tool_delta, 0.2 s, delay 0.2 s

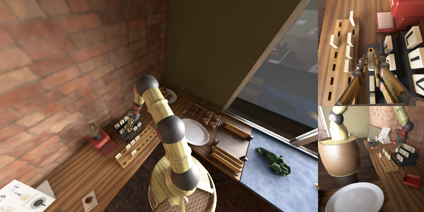R -274 888 488, -37 81 -46, -78 0 63, 13. Base. Camera 1045, 0 76 65, 100 0 0

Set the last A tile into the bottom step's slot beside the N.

R480500526502501500487 B500500500
